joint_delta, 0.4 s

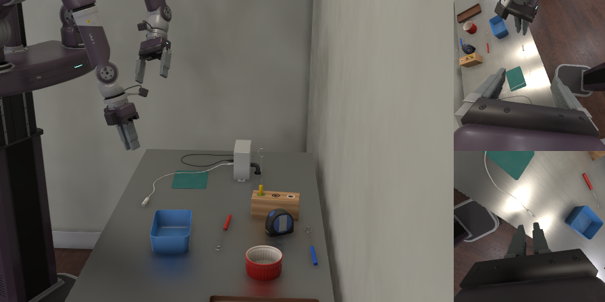R joints -17 35 34 94 -29 1 149, 471 -65 174, 27 8 -96, 94 -24 25, 18. L joints 23 12 30 121 70 43 -2, 373 168 316, 25 -59 -77, -95 0 -31, 94. Torso joints 902. Base. Camera 1579 -1377 817, -48 80 -36, 86 51 0

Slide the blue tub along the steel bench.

R499499502499500501501500 L501500500500499500499500 B557390498
